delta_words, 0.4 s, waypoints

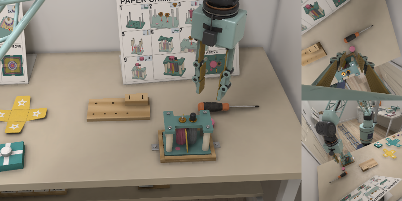R 170 716 936, -1 100 -2, 86 0 -52, 51. Base. Camera 869, 0 63 77, 100 0 0

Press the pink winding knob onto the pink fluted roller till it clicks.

R right 4 down 86 away 5 tipaway 1 ccw 4 B500500500
